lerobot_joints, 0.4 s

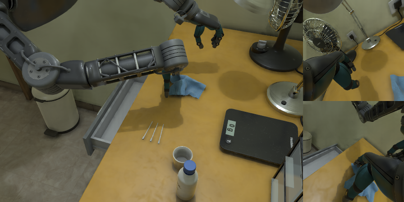R joints 66 16 -60 63 94 -86 -69, 579 -24 934, -1 1 -100, -33 94 1, 96, tips 15 -10 124, 21 104 124, 4 104 125, -12 105 122. L joints 65 21 -58 89 18 -105 70, 652 138 1022, 8 12 -99, -86 -49 -14, 30, tips 15 -24 124, 21 -69 125, 4 -69 125, -12 -70 122. Torso joints 331. Base. Camera 865 -679 1561, -34 62 -71, 88 48 0
{"right_j1.pos": 66.3, "right_j2.pos": 16.5, "right_j3.pos": -59.6, "right_j4.pos": 63.3, "right_j5.pos": 94.4, "right_j6.pos": -85.9, "right_j7.pos": -69.4, "right_grip.pos": 100, "right_thumb_x.pos": 15.5, "right_thumb_y.pos": -10.4, "right_thumb_z.pos": 123.5, "right_index_x.pos": 21.2, "right_index_y.pos": 104.1, "right_index_z.pos": 124.5, "right_middle_x.pos": 3.7, "right_middle_y.pos": 103.8, "right_middle_z.pos": 124.9, "right_ring_x.pos": -12.4, "right_ring_y.pos": 104.7, "right_ring_z.pos": 121.7, "left_j1.pos": 65.5, "left_j2.pos": 20.7, "left_j3.pos": -57.6, "left_j4.pos": 88.6, "left_j5.pos": 17.9, "left_j6.pos": -105.0, "left_j7.pos": 70.3, "left_grip.pos": 31, "left_thumb_x.pos": 14.8, "left_thumb_y.pos": -24.3, "left_thumb_z.pos": 124.2, "left_index_x.pos": 21.1, "left_index_y.pos": -69.4, "left_index_z.pos": 125.0, "left_middle_x.pos": 3.9, "left_middle_y.pos": -69.2, "left_middle_z.pos": 124.9, "left_ring_x.pos": -12.3, "left_ring_y.pos": -69.7, "left_ring_z.pos": 121.8, "t1.pos": 331.1, "forward.pos": 0.0, "left.pos": 0.0, "turn_left.pos": 0.0}

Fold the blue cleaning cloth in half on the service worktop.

{"right_j1.pos": 66.7, "right_j2.pos": 17.6, "right_j3.pos": -58.9, "right_j4.pos": 65.8, "right_j5.pos": 93.8, "right_j6.pos": -85.1, "right_j7.pos": -64.4, "right_grip.pos": 69, "right_thumb_x.pos": 15.1, "right_thumb_y.pos": 7.2, "right_thumb_z.pos": 124.3, "right_index_x.pos": 21.1, "right_index_y.pos": 85.6, "right_index_z.pos": 125.2, "right_middle_x.pos": 3.8, "right_middle_y.pos": 84.4, "right_middle_z.pos": 125.1, "right_ring_x.pos": -12.4, "right_ring_y.pos": 86.2, "right_ring_z.pos": 121.7, "left_j1.pos": 65.4, "left_j2.pos": 20.6, "left_j3.pos": -57.6, "left_j4.pos": 88.7, "left_j5.pos": 17.9, "left_j6.pos": -105.1, "left_j7.pos": 70.3, "left_grip.pos": 39, "left_thumb_x.pos": 14.8, "left_thumb_y.pos": -20.8, "left_thumb_z.pos": 124.2, "left_index_x.pos": 21.1, "left_index_y.pos": -72.8, "left_index_z.pos": 125.0, "left_middle_x.pos": 3.9, "left_middle_y.pos": -72.7, "left_middle_z.pos": 124.9, "left_ring_x.pos": -12.3, "left_ring_y.pos": -73.2, "left_ring_z.pos": 121.8, "t1.pos": 331.1, "forward.pos": 0.1, "left.pos": 0.0, "turn_left.pos": 0.0}
